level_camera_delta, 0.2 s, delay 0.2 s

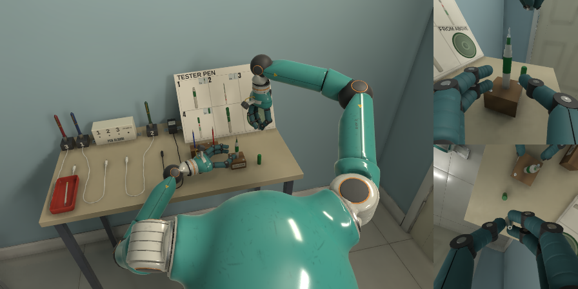R 121 676 950, 1 100 1, -63 0 78, 1, tips 0 -8 146, 12 11 148, -12 8 146. L 0 790 933, 86 5 50, 50 0 -86, 36, tips 0 27 146, 12 -26 147, -12 -26 147. Base. Camera 863, -4 62 78, 100 6 0

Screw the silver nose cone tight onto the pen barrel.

R448517511500478500499t500503499i500499499m500498499 L526501512500501500483t500491500i500510500m500509500 B500500500
